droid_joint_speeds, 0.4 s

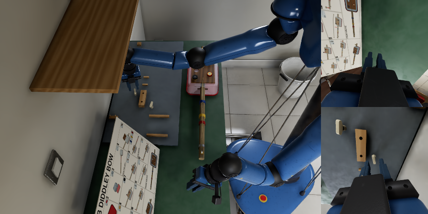R joints 12 62 41 0 -103 -104, 722 -346 73, 0 0 -100, 100 4 0, 29. L joints 7 17 127 9 -112 -108, 553 237 109, 52 -9 -85, -80 28 -53, 15. Torso joints 576. Base. Camera 657 607 1142, -4 -60 -80, -98 16 -8

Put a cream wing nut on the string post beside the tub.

[0.00, -0.06, -0.09, 0.00, 0.14, 0.02, 0.74, 0.00, 0.00, 0.00, 0.00, 0.00, 0.00, 0.84, 0.000, 0.000, 0.000, 0.000]
